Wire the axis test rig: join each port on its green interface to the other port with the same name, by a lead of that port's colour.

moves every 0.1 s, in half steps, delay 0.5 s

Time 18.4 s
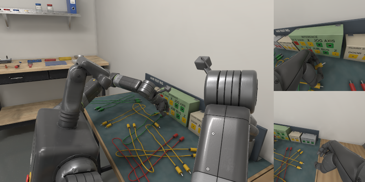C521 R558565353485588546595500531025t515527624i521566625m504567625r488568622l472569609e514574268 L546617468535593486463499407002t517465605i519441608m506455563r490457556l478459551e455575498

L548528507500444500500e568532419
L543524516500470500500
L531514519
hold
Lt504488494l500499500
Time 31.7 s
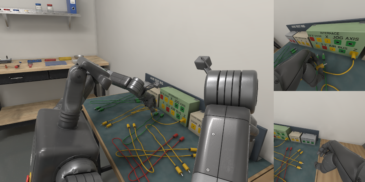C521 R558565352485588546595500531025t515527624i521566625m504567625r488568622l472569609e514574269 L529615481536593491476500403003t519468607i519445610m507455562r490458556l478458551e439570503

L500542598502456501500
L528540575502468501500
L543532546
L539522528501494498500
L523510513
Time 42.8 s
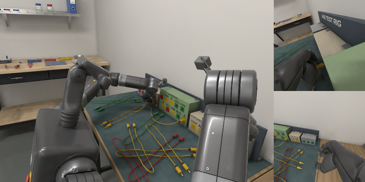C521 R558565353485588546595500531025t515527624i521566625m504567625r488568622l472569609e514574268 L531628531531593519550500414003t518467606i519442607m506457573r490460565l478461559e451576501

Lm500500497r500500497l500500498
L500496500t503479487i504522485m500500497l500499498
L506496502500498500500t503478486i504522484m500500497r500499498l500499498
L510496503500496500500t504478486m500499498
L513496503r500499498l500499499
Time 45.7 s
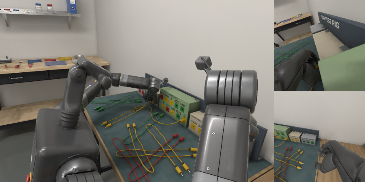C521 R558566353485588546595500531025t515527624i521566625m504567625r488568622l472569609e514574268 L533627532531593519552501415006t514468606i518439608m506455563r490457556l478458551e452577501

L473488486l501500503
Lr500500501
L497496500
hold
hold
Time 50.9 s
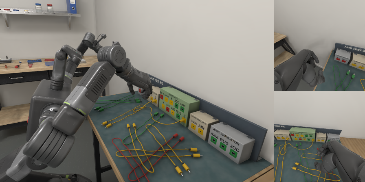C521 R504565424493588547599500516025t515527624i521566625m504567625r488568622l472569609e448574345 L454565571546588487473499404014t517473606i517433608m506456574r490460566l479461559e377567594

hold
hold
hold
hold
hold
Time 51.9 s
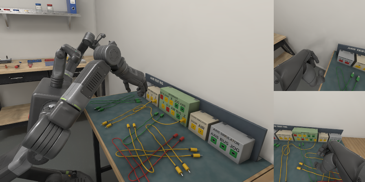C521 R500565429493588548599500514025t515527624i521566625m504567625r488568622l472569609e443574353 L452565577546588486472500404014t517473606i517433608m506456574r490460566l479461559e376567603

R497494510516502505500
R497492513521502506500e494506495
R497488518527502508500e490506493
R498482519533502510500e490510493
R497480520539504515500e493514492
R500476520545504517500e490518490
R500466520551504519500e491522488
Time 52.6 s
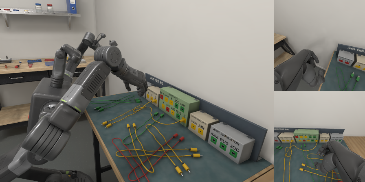C521 R500565430492585553599501514025t515527624i521566625m504567625r488568622l472569609e443575353 L452565577546588486472500404014t517473606i517433608m506456574r490460566l479461559e375567604

R502462517556506523500e493524490
R506456512562506528500e493526490
R511450506568508533500e493530490
R518442496575508537500e493532490
R524438486579508541500e493534490
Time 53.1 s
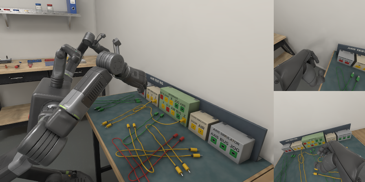C521 R500559436485562577599508513025t515527624i521566625m504567625r488568622l472569609e440577351 L452565577546588486472500404014t517473606i517433608m506456574r490460566l479461559e376567604

R534438473584508545500e495536491
R543440457589508551500e495538491
R558448441594508558500e502544494
R569458427596506562500e505546496
R583480415600506567500e508548499
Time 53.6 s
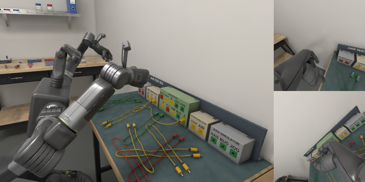C521 R503546439482506598595526516025t515527624i521566625m504567625r488568622l472569609e439584348 L452565577546588486472500404014t517473606i517433608m506456574r490460566l479461559e376567604

R596502405605506571500
R604532401607506575500
R613566400607506580500
R612594404612502584500e523552510
R602598420620494580500e533552516
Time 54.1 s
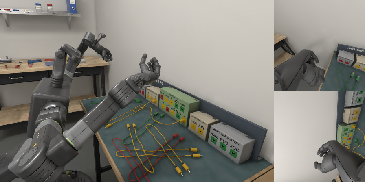C521 R515531427499438578582545536025t515527624i521566625m504567625r488568622l472569609e438593346 L452565577546588486472500404014t517473606i517433608m506456574r490460566l479461559e375567604

R588592442622484571500e537550521
R568566471613480557500e542536525
R558558497609476551500e548526529
R556560523609474549500e553522533
R553554546607474547500e556514538
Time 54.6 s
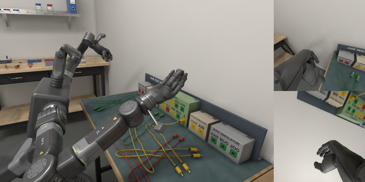C521 R542540401552415506556539573025t515527624i521566625m504567625r488568622l472569609e441604347 L452565577546588486472500404014t517473606i517433608m506456574r490460566l479461559e375567604

R546542565604474545500e557506541
R538532582601476545500e560492544
R530522596595478543500e559482545
R522508606591480542500e557472547
R513494611587482542500e553464549
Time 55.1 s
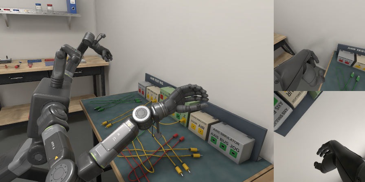C521 R564563393590482460533469589025t515527624i521566625m504567625r488568622l472569609e452613353 L452565577546588486472500404014t517473606i517433608m506456574r490460566l479461559e376567604

R506486610579486541500e551456549
R500488608575492543500e547448551
R501516594569502551500e537446544
R506556570564514562500e531448542
R510590546556528568500e525454540
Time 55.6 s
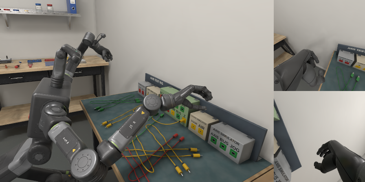C521 R573572416591541488541423549025t515527624i521566625m504567625r488568622l472569609e466610364 L452565577546588486472500404014t517473606i517433608m506456574r490460566l479461559e375567604

R506596525549538568500e519456535
R497588510541546562500e516452535
R491578495536552555500e513452533
R487562485530556546500e508452529
R484552472523560538500e507450530
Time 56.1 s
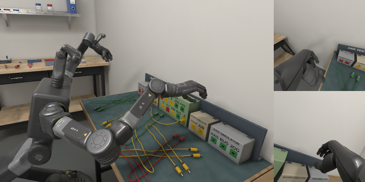C521 R573580440566572521574432501025t515527624i521566625m504567625r488568622l472569609e476599375 L452565577546588486472500404014t517473606i517433608m506456574r490460566l479461559e376567604

R481538463518562532500e505454529
R477524457515564527500e500454526
R474518452511564521500e502460524
R475508450508560516500e499460524 Le500500500
R473498449504558511500e497460523
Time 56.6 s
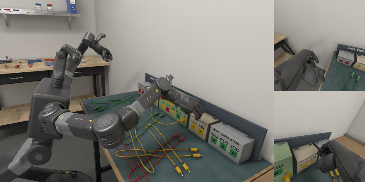C521 R572600441538589527585479452025t515527624i521566625m504567625r488568622l472569609e480587383 L452565577546588486472500404014t517473606i517433608m506456574r490460566l479461559e375567604

R473494449502554507500e494464518
R474488452502550504500e497470518
R476488456500548503500e493474515
R478484460500542500500e496476515
R478484466498536499500e495476514
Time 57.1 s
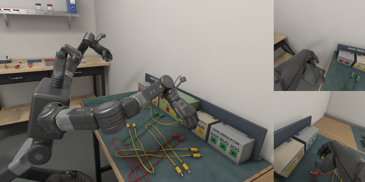C521 R566606429533593519550500414025t515527624i521566625m504567625r488568622l472569609e480577388 L452565577546588486472500404014t517473606i517433608m506456574r490460566l479461559e375567604

R479484469498530499500e494478511
R483486477498524499500e497484510
R486488482498518499500e498488509
R490492487498512499500
hold
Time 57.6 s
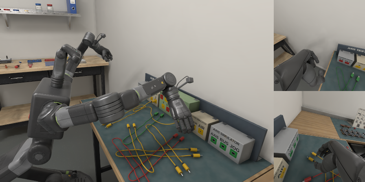C521 R561604419536593507515502401025t515527624i521566625m504567625r488568622l472569609e478569392 L452565577546588486472500404014t517473606i517433608m506456574r490460566l479461559e375567603

R498498496500502500500
hold
hold
hold
Rt500499500i500502500m500499500
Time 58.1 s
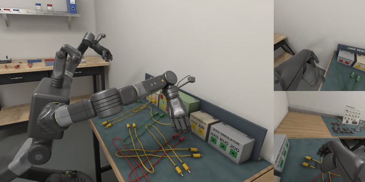C521 R557601413538593499496500400025t515527624i521566625m504567625r488568622l472569609e477565393 L452565577546588486472500404014t517473606i517433608m506456574r490460566l479461559e375567603

Rt500492501i499511502m500493496r500496498l500499500
Rt500479502i497524502m501479478r501482487l503488496
Rt500468500i495531500m502477460r502473467l506475482
Rt500470497i495527496m502487459r502479457l506472464
Rm501499475r502491463l504483459
Rm500501488r501499482l501495473
Rr500500494
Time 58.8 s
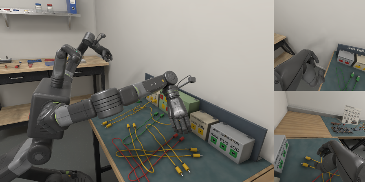C521 R557601413538593498495500400026t515526624i521568625m504566625r488567622l472569609e477565393 L452565577546588486472500404014t517473606i517433608m506456574r490460566l479461559e375567603

Rr500500498l500500497
Rr500500498l500500498
Rr500500498
R497500500t500508502i500491502r500501497l500501498
R497516500t500514502i500485502l500501498
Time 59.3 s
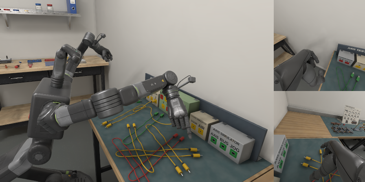C521 R557601413538593498495500400071t515489623i515605624m506544577r490539571l479538565e477565393 L452565577546588486472500404014t517473606i517433608m506456574r490460566l479461559e375567603

R497536500t500515499i500483496
R498558499t500512495i500488492
R498570499t500510488i500489484
R497572498t501511485i501490487
R497564498t501510488i501490492e508520496
R498552499t502512493i502490497
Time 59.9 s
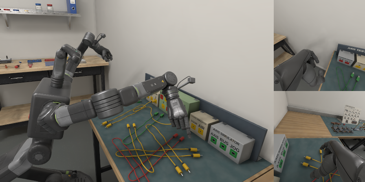C521 R557603413538593498495500400055t515498625i515593625m506544574r490540567l479539560e477566393 L452565577546588486472500404014t517473606i517433608m506456574r490460566l479461559e375567603

R497536500t501510497i501494499
R497520500t501504499i501495500
Ri500497500
Rt500499500
Rt500502500
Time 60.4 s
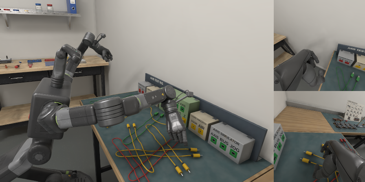C521 R557620413538593498495500400027t516517608i516574608m506544574r490540566l479539560e479572390 L452565577546588486472500404014t517473606i517433608m506456574r490460566l479461559e375567603

Rt499500500
R498498499t500504499i501495499m500500499r500500499l500500499
Rt500502500i500499500m501500500l501500500
Rt500503499i500497499m500500499l501500500
Rt500501500i499502500m500500501l500500501
hold
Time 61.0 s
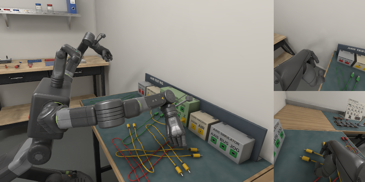C521 R557624413538593498495500400016t517524607i517567608m506544574r490540566l479539560e479574390 L452565577546588486472500404014t517473606i517433608m506456574r490460566l479461559e375567603

Ri500502501
R510502503499498502500r500500501
R530510508499494502500
R545522514500490500500
R549532512500490500500
R540536511500490500500
R524534506
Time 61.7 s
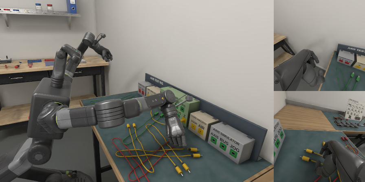C521 R557624413538593498495500400013t517527606i517567607m506543574r490540566l479539560e480574390 L452565577546588486472500404014t517473606i517433608m506456574r490460566l479461559e375567603

R508526503
R500518503
R498514503
R499512502i499501500
R500502500i499501500
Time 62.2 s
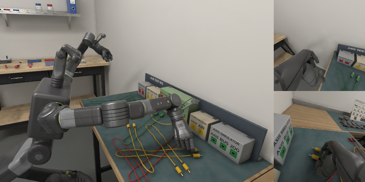C521 R567630415536593500502500400013t517527606i518567608m506544574r490540566l479539560e484578397 L452565577546588486472500404014t517473606i517433608m506456574r490460566l479461559e375567603

R498502499
Rt501499501
Rt501502501i500498500
Rt501504501i501495500
hold
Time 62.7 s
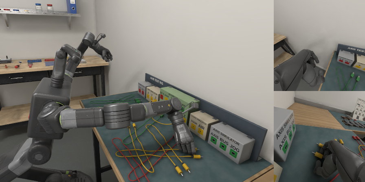C521 R568634417537593501503499400013t517527606i518567608m506544574r490540566l479539560e485580398 L452565577546588486472500404014t517473606i517433608m506456574r490460566l479461559e375567603

Rt500503500i501495500
Ri500495500
Rt499502500i500495500
Rt499503500i500495500
Rt500501499i501498499r500500499l500500499
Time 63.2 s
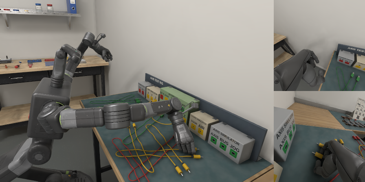C521 R568634417537593501503500400011t518529606i518565608m506543574r490540566l479539560e485580398 L452565577546588486472500404014t517473606i517433608m506456574r490460566l479461559e375567603

Rt500507497i501493496m500500497r500500497l500500498
Rt501512494i502489493l501500497
Rt501514494i502487493m500500497r500500497
Rt502514494i503486493m500500497r500500497l501501497
Rm500500497r500500497
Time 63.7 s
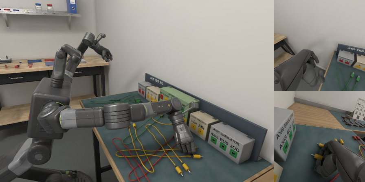C521 R568634417537593501503500400004t518532606i518559608m506543574r490540566l479539560e485580398 L452565577546588486472500404014t517473606i517433608m506456574r490460566l479461559e375567603

Rm500500497r500500497l500500498
Rt502514493m500500497r500500497l500500498
hold
R498492499m500500497r499501498l500501498
R497474500e500486507
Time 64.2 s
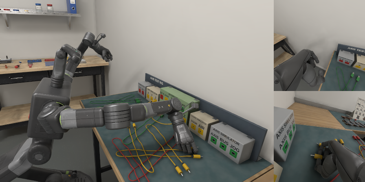C521 R568634417537593501503500400002t518534605i523557607m506544571r491540563l479539557e485581398 L452565577546588486472500404014t517473606i517433608m506456574r490460566l479461559e375567603

R495458504500498500500t501512494i503488493m500500497r500501498l500501498e495478504
R490452513500492500500t501507497i502492496m500501498r500501498e491476498
R487458523500482500500t500505498i501494497m500501498l500501498e490476490
R483466532500474500500m500501499r500502499
R484474543500466500500i501493496
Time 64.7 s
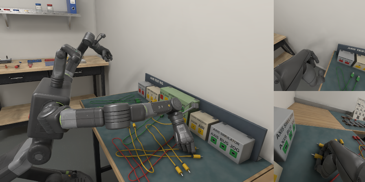C521 R568634417537593501503500400002t518534606i518557607m506544566r490540559l479540553e485580398 L452565577546588486472500404014t517473606i517433608m506456574r490460566l479461559e375567603

R490482553502460501500
R506494555502458501500
R525508552500462500500
R538516542500472500500
R541520532
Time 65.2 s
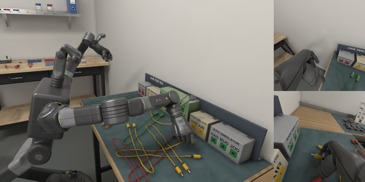C521 R566625421536593504513499401003t518534606i518558608m506545563r490542556l478542551e483575396 L452565577546588486472500404014t517473606i517433608m506456574r490460566l479461559e375567604

R529512518500496500500
hold
R502498501
hold
R498498499
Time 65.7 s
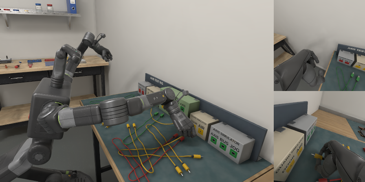C521 R569625434532593515543500410003t518534606i518558608m506545563r490543556l478542550e483576397 L452565577546588486472500404014t517473606i517433608m506456574r490460566l479461559e375567603

hold
hold
hold
hold
hold
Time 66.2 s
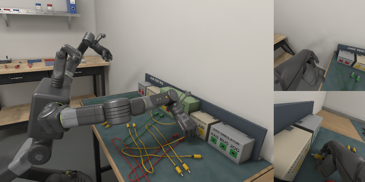C521 R573627436532593516544500410003t518534606i518558608m506545563r490543556l478542550e485577401 L452565577546588486472500404014t517473606i517433608m506456574r490460566l479461559e375567603

R513498503
R525496507
R525498510e510504536
R517496508
R511496506
R511496506
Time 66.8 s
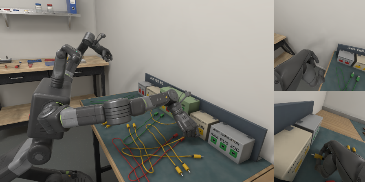C521 R573627436532593516544500410003t518534606i518558608m506545563r490543556l478542550e485577401 L452565577546588486472500404014t517473606i517433608m506456574r490460566l479461559e375567603

hold
Rt501508496i502491495
Rt502509496i502490495
Rt502511495i502489494
Rt502512494i503487493
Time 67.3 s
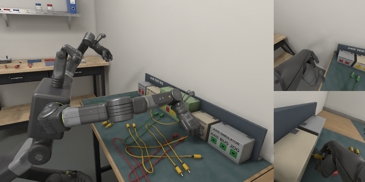C521 R578627438532593516544500410003t518534606i518558608m506545563r490543556l478542550e487578407 L452565577546588486472500404014t517473606i517433608m506456574r490460566l479461559e375567603

Rt502514493i503486492
hold
hold
R505498504500502500500t503520488i505480487r499500500l500500501
R508498506500504500500t503523485i505478484
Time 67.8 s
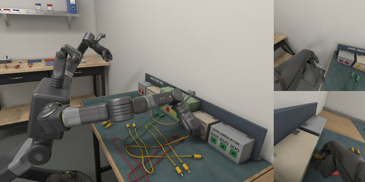C521 R579627438532593516544500410003t518534606i518558608m506545563r490543556l478542550e487579408 L452565577546588486472500404014t517473606i517433608m506456574r490460566l479461559e375567603

R510498510t504524485i506477484
R508498509
R510496510l501500500
R510498513
R513498515
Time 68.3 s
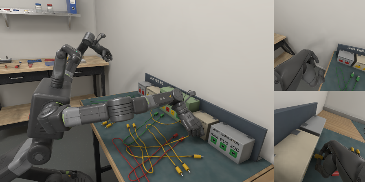C521 R580627438532593515543500410002t517534605i518557607m506545563r490543556l478542551e487579408 L452565577546588486472500404014t517473606i517433608m506456574r490460566l479461559e375567603

R513498515
R510498513
hold
hold
hold
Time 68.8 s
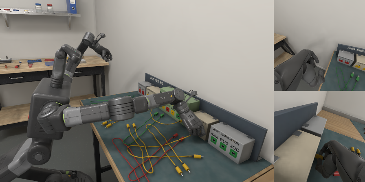C521 R581627439532593515542500409001t516535605i518558607m506545563r490543556l478542551e488580412 L452565576546588486472500404014t517473606i517433608m506456574r490460566l479461559e376567603

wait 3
R502496504
R498496499t504518490i504481489
R498496499t501507497i501493497
R498496499t499500500i500499500
Rt500499500i500501500
Rt500498500i500501499
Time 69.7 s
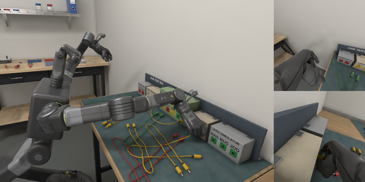C521 R582627440533593515542500409001t515535605i518558608m506545563r490543556l478542551e489581414 L452565576546588486472500404014t517473606i517433608m506456574r490460566l479461559e376567603

Rt500497501i500501499
R494494498t501494501i500504499m500499502r500499501l500499501
R489484494t502494501i500505499m500499506r501497503l500500503
R481470488t502497500i500503500m500499507r500498506l501498505
R466462482t501498499i499503500m500500506r500500505l500499503
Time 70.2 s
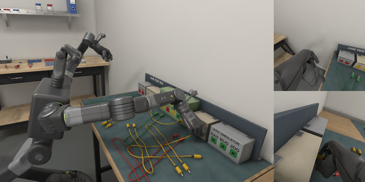C521 R582627440533593515543500410003t515534606i518560609m506545563r490543556l478542551e488580412 L452565577546588486472500404014t517473606i517433608m506456574r490460566l479461559e375567604

R454460475m500500505r500500503l501498503e481466453
R451468472t501499500m500500504r500500502l501498503
R456474476r500500502
R472490484r500500502l500500502
R488494493m500500501r500500502
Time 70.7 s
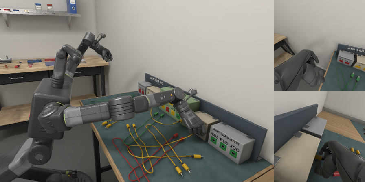C521 R581625439532593515543500410012t516527607i518565607m506544568r490540559l478541554e488579410 L452565577546588486472500404014t517473606i517433608m506456574r490460566l479461559e375567603

Rr500500502
Rl500500501
hold
hold
hold
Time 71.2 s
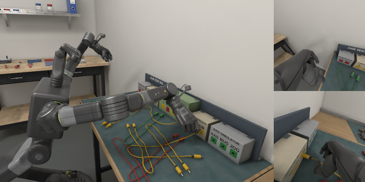C521 R571618434533593515543500410014t517526606i517567608m506544573r490540564l479538558e483573399 L452565577546588486472500404014t517473606i517433608m506456574r490460566l479461559e375567604

hold
R486484492501500498500
R471470482503500492500
R454452475507500488500
R446446471509500485500
